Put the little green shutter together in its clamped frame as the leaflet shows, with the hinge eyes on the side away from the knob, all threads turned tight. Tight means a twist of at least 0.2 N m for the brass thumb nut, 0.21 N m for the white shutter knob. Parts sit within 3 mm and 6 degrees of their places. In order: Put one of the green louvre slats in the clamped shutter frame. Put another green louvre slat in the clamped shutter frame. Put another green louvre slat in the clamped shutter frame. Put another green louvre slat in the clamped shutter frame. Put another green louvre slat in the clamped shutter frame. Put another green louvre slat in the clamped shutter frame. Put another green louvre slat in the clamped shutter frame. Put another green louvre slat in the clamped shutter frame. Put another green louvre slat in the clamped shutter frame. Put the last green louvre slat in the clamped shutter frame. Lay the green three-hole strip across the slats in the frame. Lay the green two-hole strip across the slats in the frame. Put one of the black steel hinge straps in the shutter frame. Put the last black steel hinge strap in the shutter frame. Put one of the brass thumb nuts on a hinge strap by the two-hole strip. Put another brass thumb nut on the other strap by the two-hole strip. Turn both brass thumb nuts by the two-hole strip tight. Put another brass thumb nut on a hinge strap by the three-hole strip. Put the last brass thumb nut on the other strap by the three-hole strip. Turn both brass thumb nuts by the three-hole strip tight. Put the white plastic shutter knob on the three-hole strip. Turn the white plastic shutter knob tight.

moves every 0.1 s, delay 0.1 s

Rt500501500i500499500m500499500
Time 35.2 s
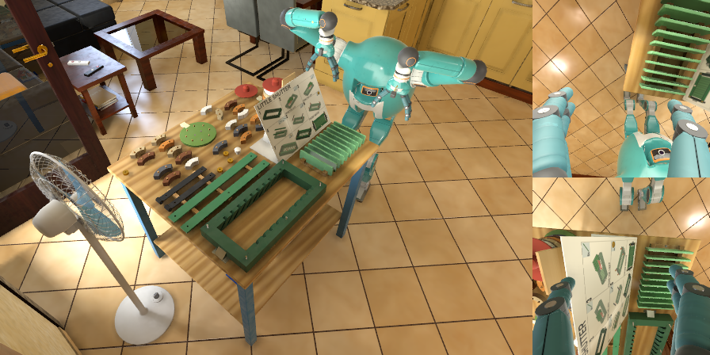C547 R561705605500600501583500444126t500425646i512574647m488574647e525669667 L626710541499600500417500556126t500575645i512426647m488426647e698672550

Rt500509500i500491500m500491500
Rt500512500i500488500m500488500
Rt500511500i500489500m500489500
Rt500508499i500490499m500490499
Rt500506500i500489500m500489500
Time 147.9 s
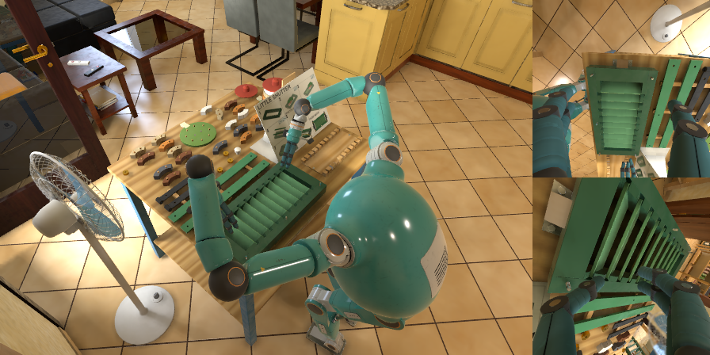C547 R517749503474582449492446417046t500468645i512531647m488531647e602685551 L458716413507599508425500566126t500575645i512426647m488426647e476685342

R470501492511484500500e453489485
R470501491511484500500e455493484
R470501491510484501500e457495482
R470501491510484501500
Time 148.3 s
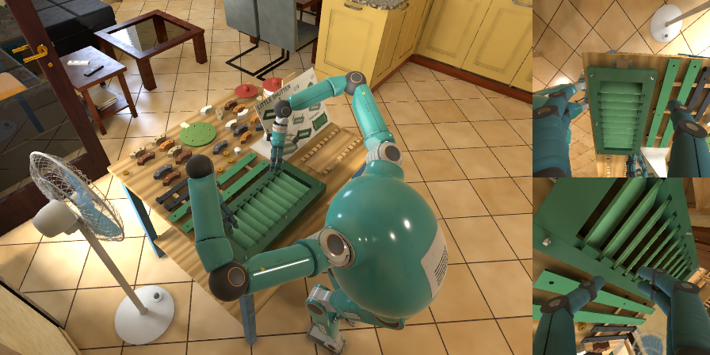C547 R504749499486590458513460410046t500468645i512531647m488531647e582681545 L458716413507599508425500566126t500575645i512426647m488426647e476685342

R470501491511485501500
R470502491511485501500
R470501491511484501500
R470502491511484501500e465501471
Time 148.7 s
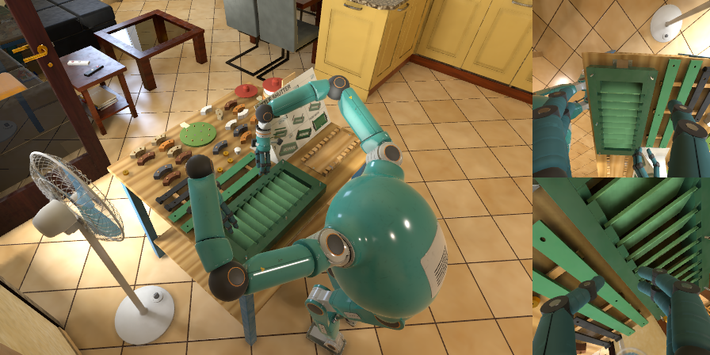C547 R491750496494595470536474410046t500468645i512531647m488531647e564680535 L458716413507599508425500566126t500575645i512426647m488426647e476685342

R470502490510484501500e467501469
R470501491510484501500
R471503491511484501500
R472506491510485501500
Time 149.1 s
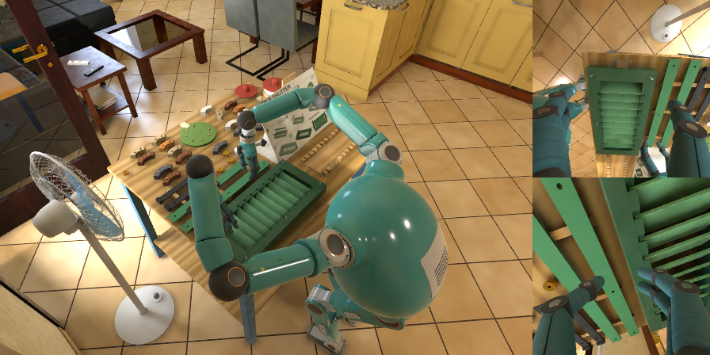C547 R478751492499599484557487419046t500468645i512531647m488531647e549682522 L458716413507599508425500566126t500575645i512426647m488426647e476685342

R474513492509487501500
R477520493507490501500
R483520495505493501500
R489515497503495501500
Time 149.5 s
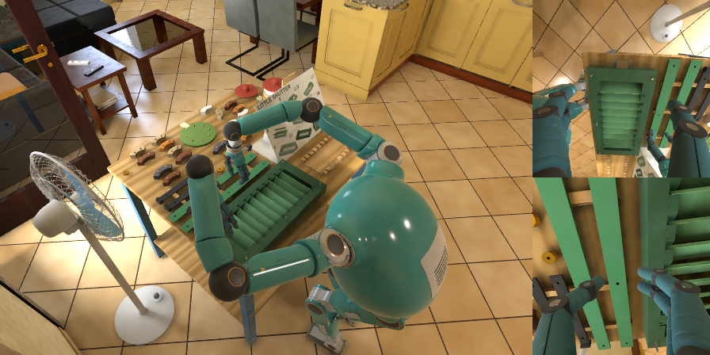C547 R467756489501600497572497431046t500468645i512531647m488531647e538688510 L458716413507599508425500566126t500575645i512426647m488426647e476685342

R495508499
hold
hold
R500500500
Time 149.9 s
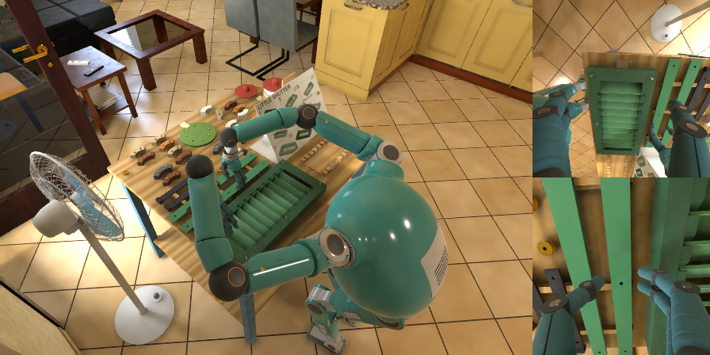C547 R464760488500600499575500434046t500468645i512531647m488531647e535692507 L458716413507599508425500566126t500575645i512426647m488426647e476685342

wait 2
R500504500e499499498
R500510501
R500515500
R501519501
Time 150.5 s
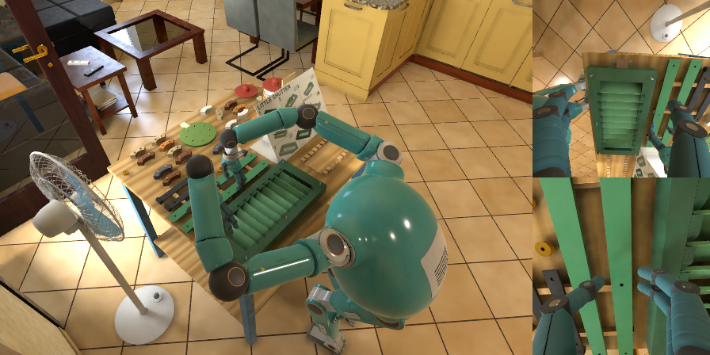C547 R464762488500600500575500434046t500468645i512531647m488531647e535692507 L458716413507599508425500566126t500575645i512426647m488426647e476685342

R501519500
R500515501
R500510500
R500506500t500504500i500496500m500495500
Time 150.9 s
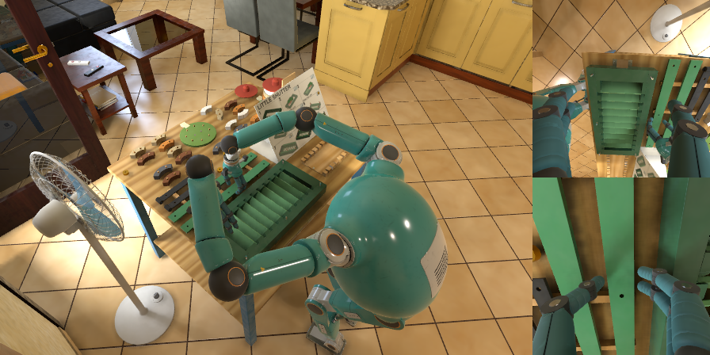C547 R464770489500600499575500434046t500468645i512531647m488531647e535696508 L458716413507599508425500566126t500575645i512426647m488426647e476685342

R500503500501499500500t500505500i500495500m500494500
Ri500495500
Rt500505500i500495500m500495500
Rt500506499i500496499m500495499
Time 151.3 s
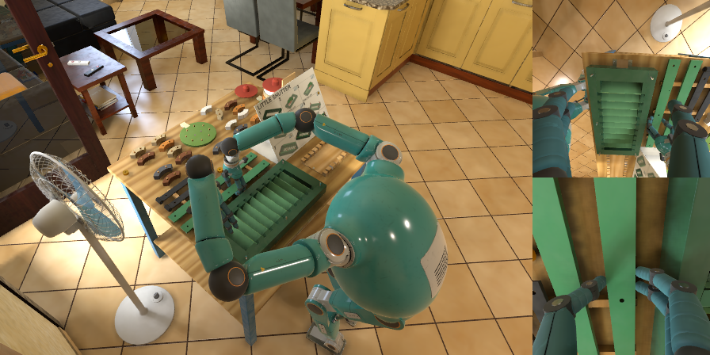C547 R464772489500600500576500435038t500471645i512527647m488527647e534697508 L458716413507599508425500566126t500575645i512426647m488426647e476685342

Rt500517494i500487496m500486495
Rt500528489i500479493m500478492
Rt500527489
Rt500527489i500479493m500478492
hold
Rt500525490i500480493m500479493
R500499499
R500495499
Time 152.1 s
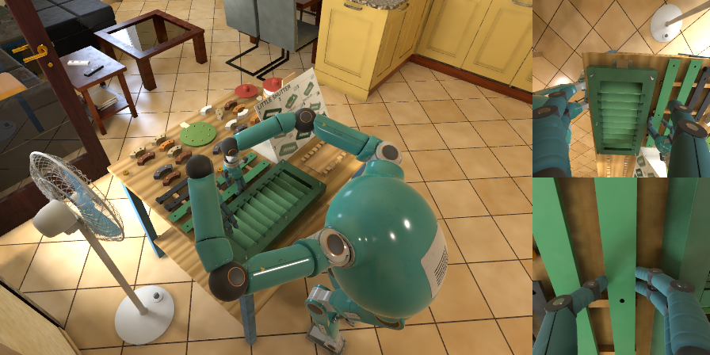C547 R464772489500600500576500435034t500474645i512525646m488525646e534697508 L458716413507599508425500566126t500575645i512426647m488426647e476685342

R500489500i500480494
R500479500e503487497
R502470499e504482497
R510469492e509478502
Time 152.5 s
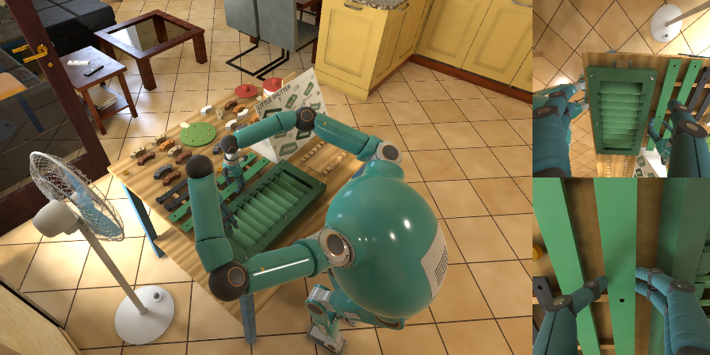C547 R464767489500600500576500435034t500474645i512525646m488525646e535694507 L458716413507599508425500566126t500575645i512426647m488426647e476685342

R520474485e514475507
R530483477e517473509
R538491471e517474508
R542496468e517475506
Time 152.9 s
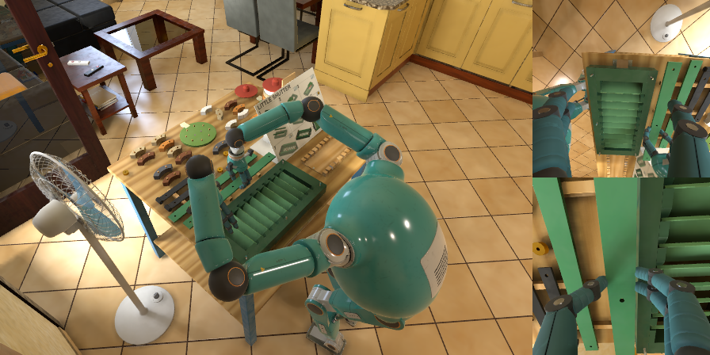C547 R472756482500600500576501435034t500474645i512525646m488525646e540683509 L458716413507599508425500566126t500575645i512426647m488426647e476685342

R542497468e515478503
R542496468
R542497469e510490505
R543498472e508497510
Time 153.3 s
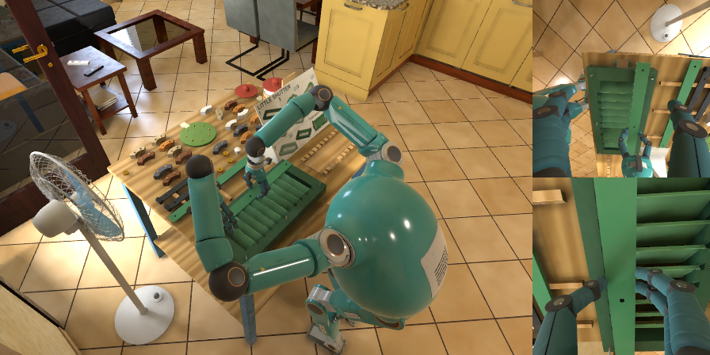C547 R490754468499600501576501435034t500474645i512525646m488525646e547673511 L458716413507599508425500566126t500575645i512426647m488426647e476685342

R545499476e507499510
R546500478e507499509
R545500479e505500506
R538502482e502499501
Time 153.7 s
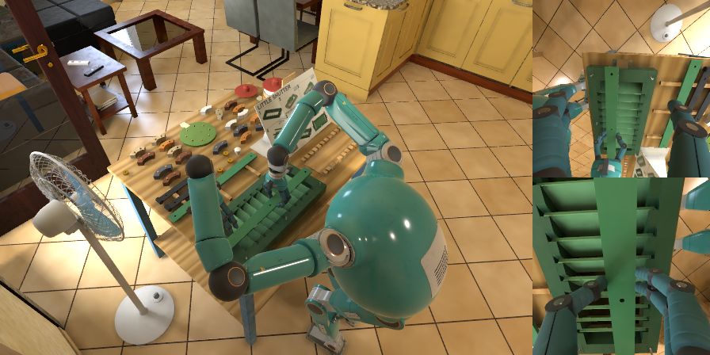C547 R509754457499600500576501435034t500474645i512525646m488525646e551672515 L458716413507599508425500566126t500575645i512426647m488426647e476685342

R529504486e499501500
R517505491e496506501
R509504495e495508502
R503502498
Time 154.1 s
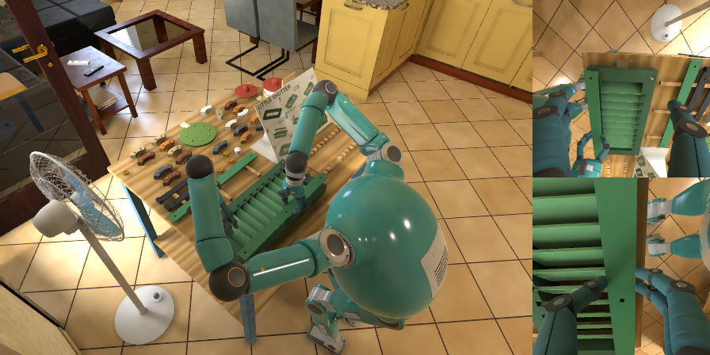C547 R522755451499600500576501435034t500474645i512525646m488525646e551672515 L458716413507599508425500566126t500575645i512426647m488426647e476685342

hold
hold
hold
hold
R499503499499500500500t500524491i500481494m500480493
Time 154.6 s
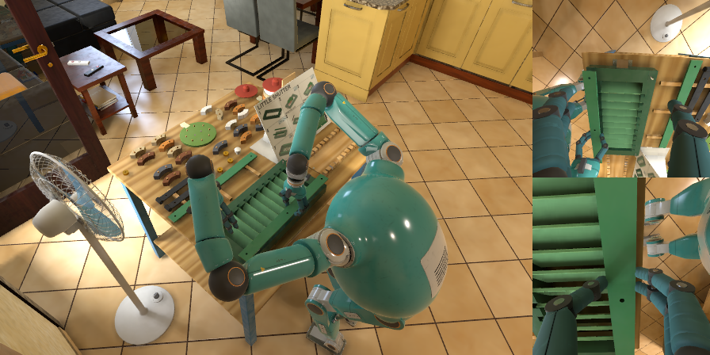C547 R523755450500600500576500435034t500474645i512525646m488525646e550673516 L458716413507599508425500566126t500575645i512426647m488426647e476685342

R498506498498500501500
R499506499
R499504500
R500504500
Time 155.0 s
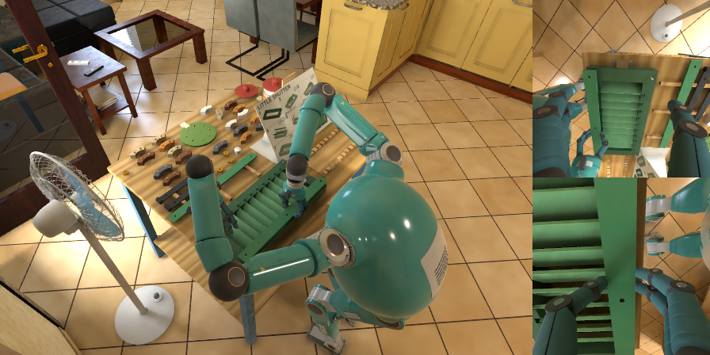C547 R522758450499600498576500435034t500474645i512525646m488525646e549675516 L458716413507599508425500566126t500575645i512426647m488426647e476685342

R500505500
R500507500
R500508500
R500507500
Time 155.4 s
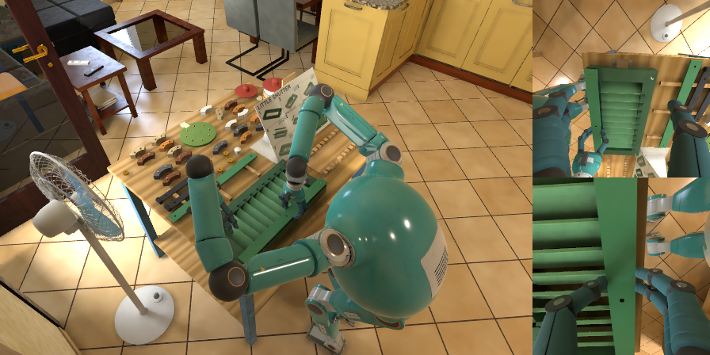C547 R522760450499600498576500435034t500474645i512525646m488525646e548676516 L458716413507599508425500566126t500575645i512426647m488426647e476685342

R500505500
R500503500
hold
hold
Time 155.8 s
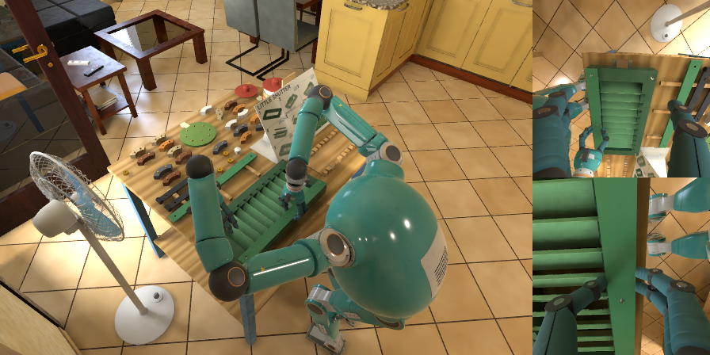C547 R522762450499600498576500435034t500474645i512525646m488525646e547677516 L458716413507599508425500566126t500575645i512426647m488426647e476685342

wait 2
Rt500513496i500490497m500489497 Lt500492500i500509500m500509500
Rt500501500i500499500m500499500 Lt500488500i500512500m500512500
Rt500499500i500501500m500501500 Lt500489500i500511500m500511500
Rt500498500i500503500m500503500 Lt500491499i500511499m500511499
Rt500497500i500504500m500504500 Lt500493500i500511500m500511500
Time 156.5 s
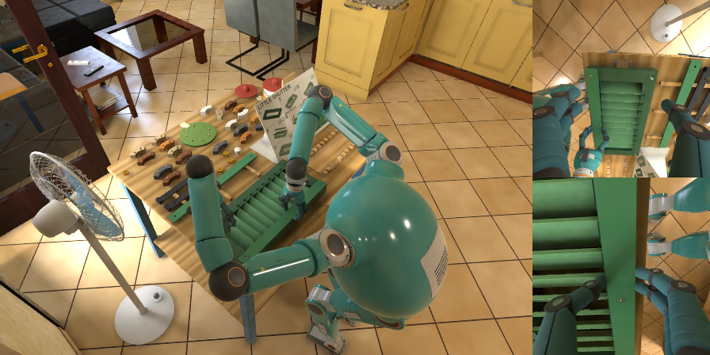C547 R522762450499600498576500435037t500472645i512526647m488526647e547677516 L458716413507599508425500566110t500564646i512437647m488437647e476685342

R500499500 Lt500494500i500511500m500511500
R500495500m500503500 Lt500494500i500512500m500512500
R500489501t500499500 Lt500493500i500512500m500512500
R501479503t500499500i500501500e511488504 Lt500492500i500512500m500512500
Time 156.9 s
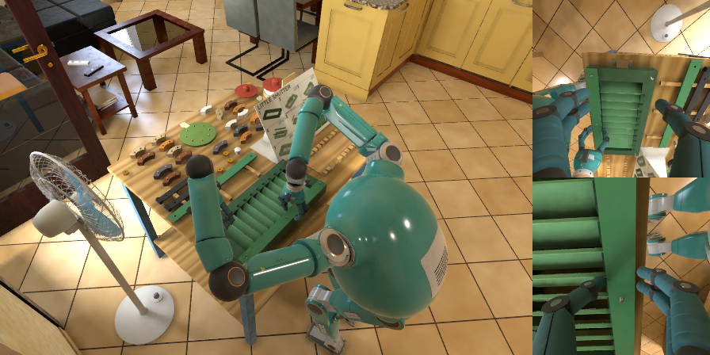C547 R522761450499600498576500435043t500469645i512530647m488530647e548677516 L458716413507599508425500566089t500556646i512450647m488450647e476685342

R504472508499501501500t500496500i500504500m500504500e518485509 Lt500492500i500512500m500512500
R510472521499502502500t500488500i500512500m500512500e528488523 Lt500491500i500511500m500511500
R515477534498503502500t500480500i500520500m500520500e538493534 Lt500491500i500505500m500505500
R518482543497503502500t500475500i500525500m500525500e546500541 Lt500491500i500504500m500504500
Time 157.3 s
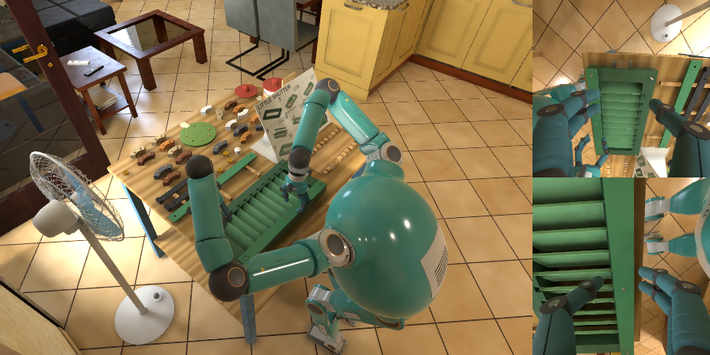C547 R524751454497600497575500434052t500465645i512534647m488534647e555672521 L458716413507599508425500566065t500547646i512465647m488465647e476685342

R520485546497503502500t500473500i500525500m500527499e552504541 Lt500489500
R520486547497503503500t500474499i500521500m500521500e556508537 Lt500497499i500504499m500504499
R520486547498503503500t500484500m500513500e558512533 Lt500488498i500512498m500512498
R521486547498504503500i500511500m500509500e561515528 Lt500498500i500502500m500502500
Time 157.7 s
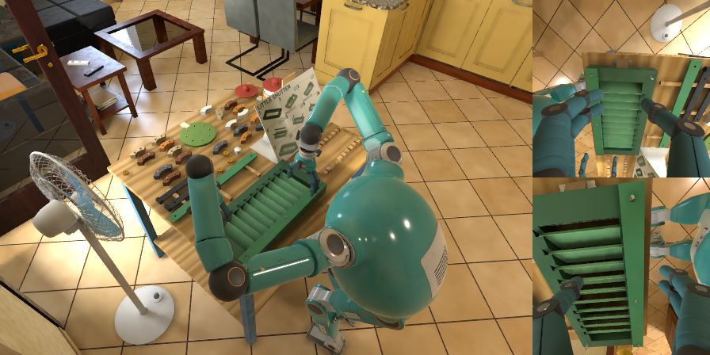C547 R533744473492599493572500430114t500433646i512563647m488565647e578673539 L458716413507599508425500566050t500536646i512468647m488468647e476685342

R520486547497504502500t500498500i500506499e563516522 Lt500487498i500507499m500507499
R520487547497503502500e561518515 Lt500501501i500495501m500495501
R519487544498503502500e555518509
R515490534499503502500e542514504
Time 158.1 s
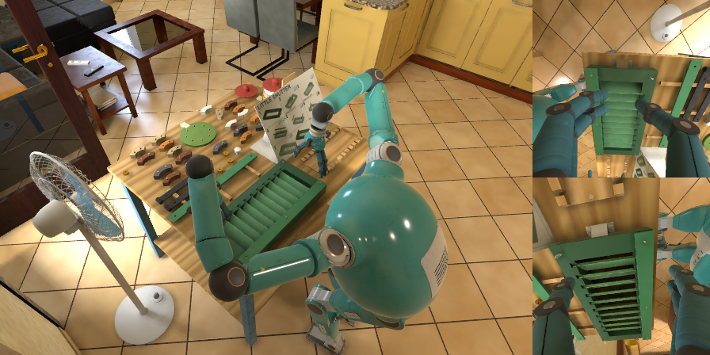C547 R542738494488599488568500427126t500425646i512573647m488574647e606681549 L458716413507599508425500566035t500527644i512475646m488475646e476685342

R509493523499502501500 Li500497500m500497500
R504497511
R501499503
hold
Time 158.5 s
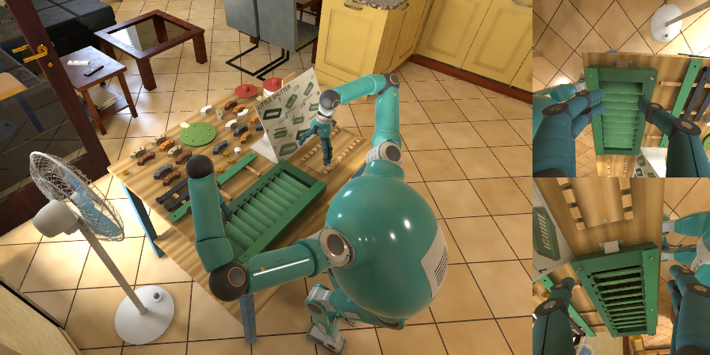C547 R546734505485598487566500425126t500425645i512574646m488574647e619685550 L458716413507599508425500566045t500532646i512469646m488469646e476685342

hold
B500501496
B501503485
B503505470
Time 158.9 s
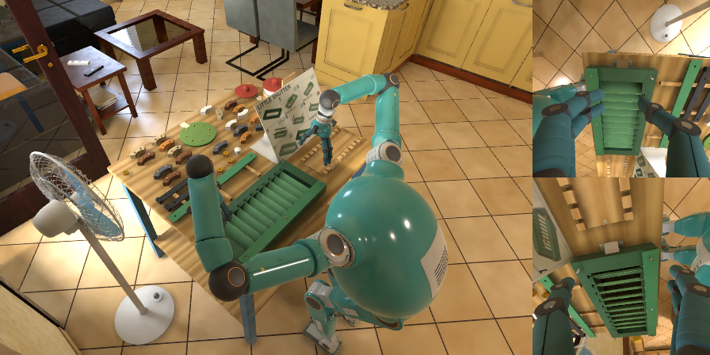C547 R547734505485598487566500424126t500425645i512574646m488574647e619685550 L458716414507599508425500566046t500532646i512469646m488469646e475685343

B504508455
B505510443
B505511434
B506512431
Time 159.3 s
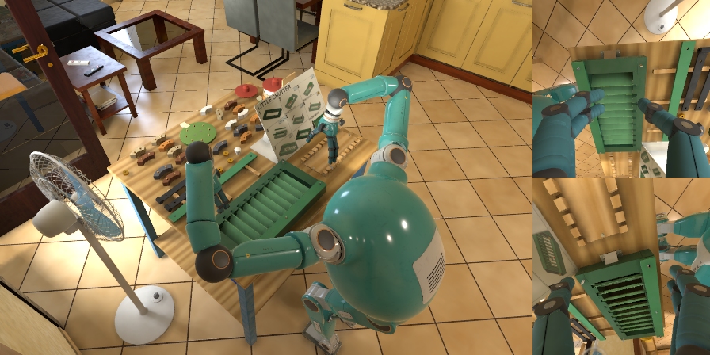C547 R555734508484598489555500417126t500425645i512574646m488574647e633685544 L455716429508599507434500575046t500532646i512469646m488469646e464685356

B506512432
B505511436
B504509445
B503507457
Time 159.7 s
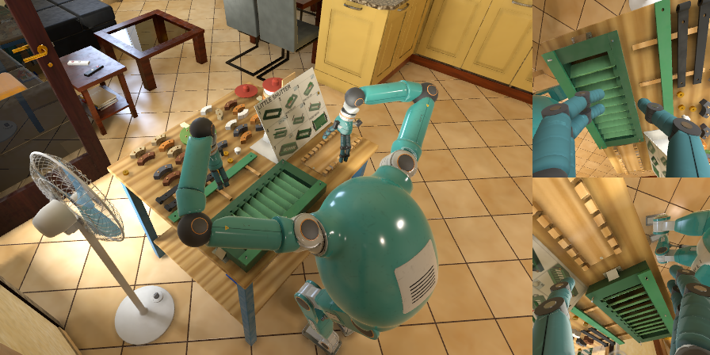C547 R570734511482598493537500407126t500425645i512574646m488574647e653685530 L456716454509599505451500587046t500532646i512469646m488469646e450685381

B502505472
B501502487
hold
hold
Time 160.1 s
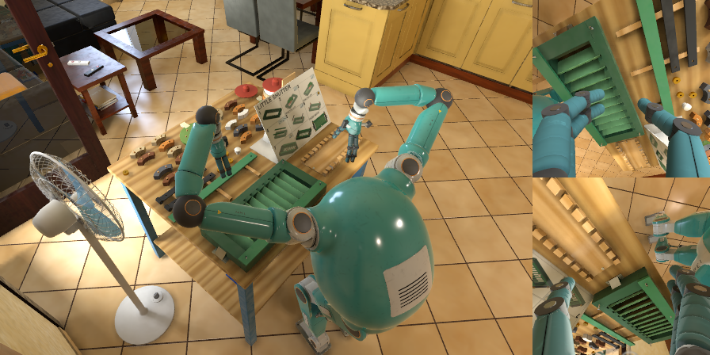C547 R577734512481598494528500404126t500425645i512574646m488574647e661685523 L458716465509599504459500591046t500532646i512469646m488469646e445685394

hold
hold
L498506505500498500500
L497513512499496501500
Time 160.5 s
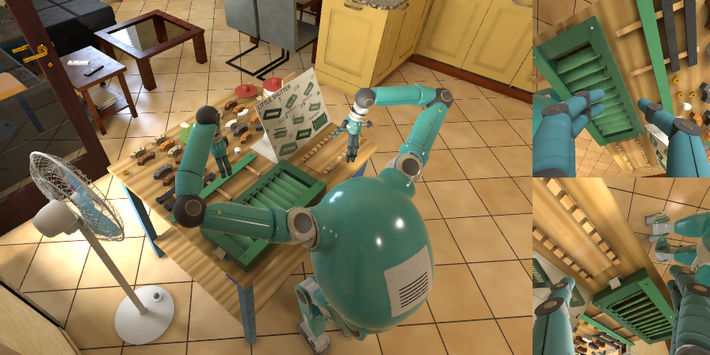C547 R577734512482598494529500404126t500425645i512574646m488574647e661685523 L458716465509599504459500591046t500532646i512469646m488469646e445685393

L495523521499492502500
L492532528499489502500
L491536531498488502500
L491537532498488502500
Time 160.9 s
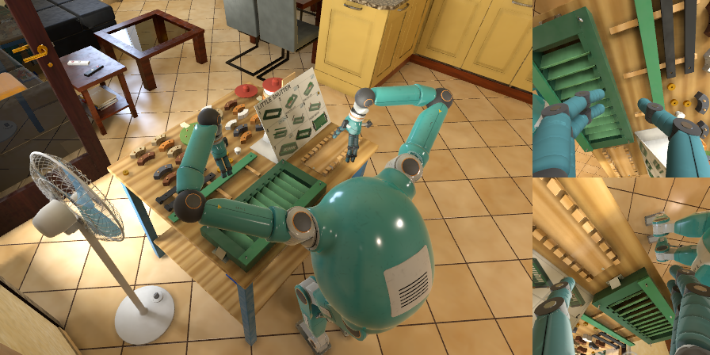C547 R577734512482598494529500404126t500425645i512574646m488574647e661685523 L456726474507600504449500586046t500532646i512469646m488469646e445686399

L491537533499488503500
L491536532499488503500e502503530
L491535531499488503500
L492534530499489503500
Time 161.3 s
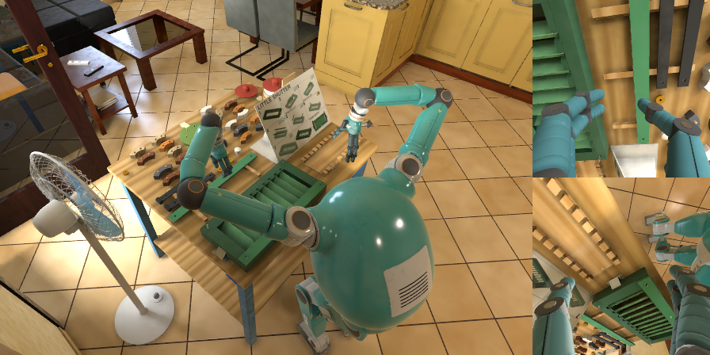C547 R577734512482598494529500404126t500425645i512574646m488574647e661685523 L452742488503600501434501575046t500532646i512469646m488469646e445688412

L493532525499492502500
L494528520500495501500
L496521514501497501500
L498513509501498501500
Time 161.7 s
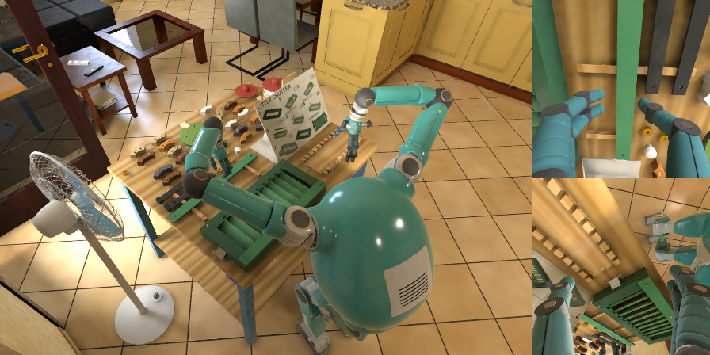C547 R577734512482598494529500404126t500425645i512574646m488574647e661685523 L449756499501600499425501566046t500532646i512469646m488469646e446692424

L499506504500499500500
hold
L500500500
hold
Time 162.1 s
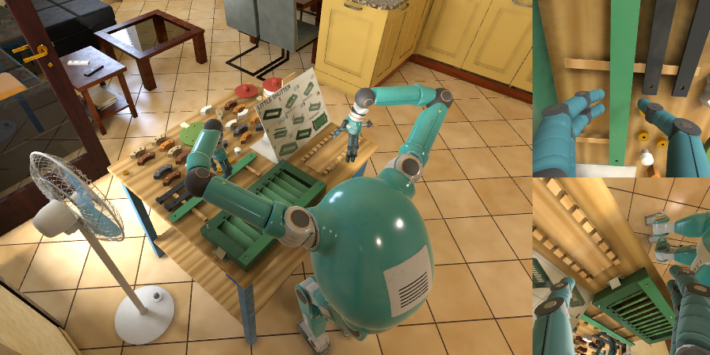C547 R577734512482598494529500404126t500425645i512574646m488574647e661685523 L448760501500600500424500565046t500532646i512469646m488469646e446693427

hold
L500504500
L501510500
L501516500
L501520500
L502519500
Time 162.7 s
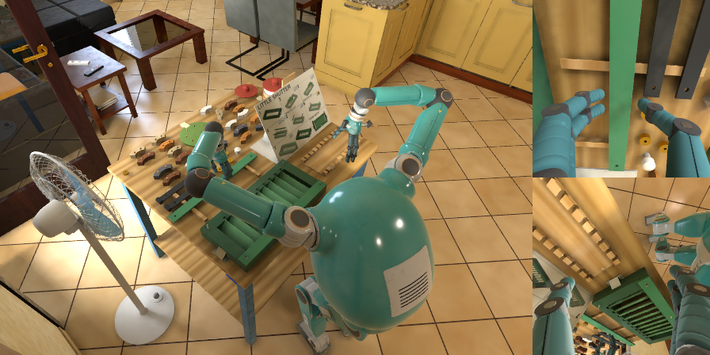C547 R577734512482598494529500404126t500425645i512574646m488574647e661685523 L448763501500600500424500565046t500532646i512469646m488469646e446695427

L501516500
L500510500
L500506500t500495500i500504500m500504500
L500503500i500505500m500505500
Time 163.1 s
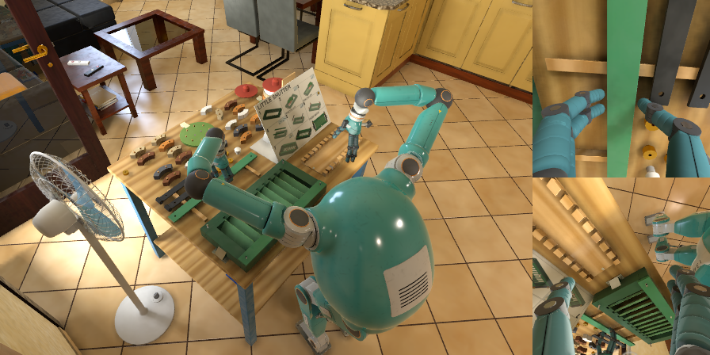C547 R577734512482598494529500404126t500425645i512574646m488574647e661685523 L449770501500600500424501565046t500532646i512469646m488469646e445698428

Lt500495500
Lt500496500i500505500m500505500
Lt500494498
Lt500483494i500512497m500512497
